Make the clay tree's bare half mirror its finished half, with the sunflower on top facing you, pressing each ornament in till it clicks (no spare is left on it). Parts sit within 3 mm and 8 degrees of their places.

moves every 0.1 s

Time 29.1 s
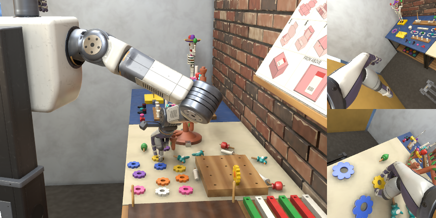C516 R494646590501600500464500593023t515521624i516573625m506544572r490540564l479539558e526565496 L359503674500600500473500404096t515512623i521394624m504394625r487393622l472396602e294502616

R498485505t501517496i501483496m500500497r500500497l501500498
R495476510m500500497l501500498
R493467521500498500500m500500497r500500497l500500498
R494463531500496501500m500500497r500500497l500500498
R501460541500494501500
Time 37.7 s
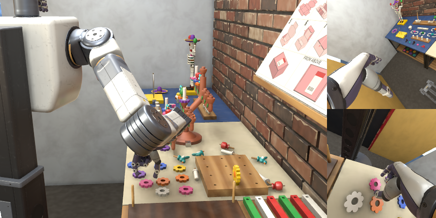C516 R484639536499600499404499529032t515514624i515579625m506544574r490540566l479539559e488572458 L359503674500600500473500404096t515512623i521394624m504394625r487393622l472396602e294502616

hold
R499504500500500499500
R499509500
R499514501500501499500
R500517501
R500515501
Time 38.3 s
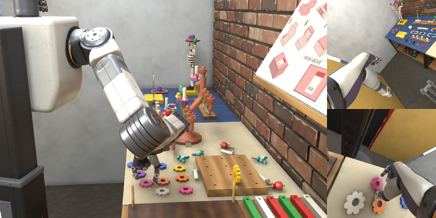C516 R484644536500600499405500530032t515514624i515579625m506544574r490540566l479539559e488574459 L359503673500600500473500404096t515512623i521394624m504394625r487393622l472396602e294502616

R500510500
R500504500
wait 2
R500500500
hold
R500501500t501505500i500495500
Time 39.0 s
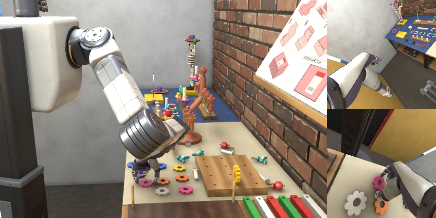C516 R484647536500600499405500530032t515514624i515579625m506544574r490540566l479539559e487575459 L359503674500600500473500404096t515512623i521394624m504394625r487393622l472396602e294502616

hold
R500501500t500505500i500495500
Rt500504500i500495500
Rt500504500i500495500
hold
Rt500502500
Rt500508498i501489498m500500497r500500498l500501498
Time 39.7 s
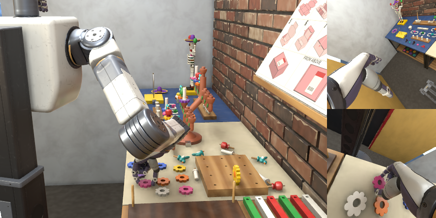C516 R484647536500600499405500530024t515520624i515575626m506543574r490540566l479539559e487575459 L359503673500600500473500404096t515512623i521394624m504394625r487393622l472396602e294502616

R501500500t501515497i502483496r500500497l501500497
R501498500t501516497i502483496m500500497
R500492503t501517496i502482496m500500497r500500497l501500497
R498484507i502483496m500500497r500500497
R497477517501502500500m500500497l500500498
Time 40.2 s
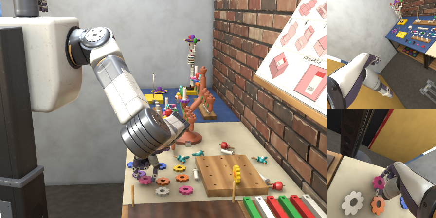C516 R484644537500600499405500530022t515521624i515573625m506543570r490540561l479539555e488575459 L359503673500600500473500404096t515512623i521394624m504394625r487393622l472396602e294502616

R496474528500507500500m500500497r500500497l500500498
R499474540500513500500
R503476548500520500500m500500497r500501497l500501498
R507478553501525500500e506525527
R511478556501527500500m500500497l500501498e506527531
